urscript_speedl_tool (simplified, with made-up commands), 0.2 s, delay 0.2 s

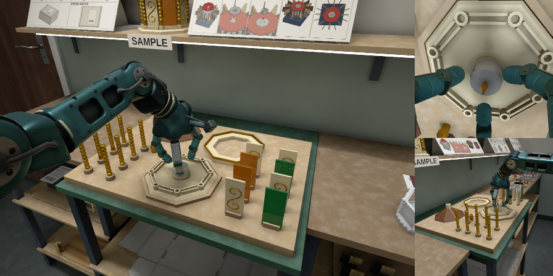R -74 364 535, 6 99 12, -80 12 -59, 48, tips 0 -32 152, 28 16 152, -28 16 152. Base. Camera 1242, -1 49 87, 100 1 0

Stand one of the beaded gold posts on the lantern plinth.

speedl(in_tool([-0.161, 0.052, -0.084, -0.13, 0.07, 0.00]), a=5)
rq_move(181)
set_thumb([0.000, 0.005, 0.000])
set_index([0.001, 0.000, 0.000])
set_middle([-0.001, 0.000, 0.000])
set_base([0.000, 0.000, 0.00])
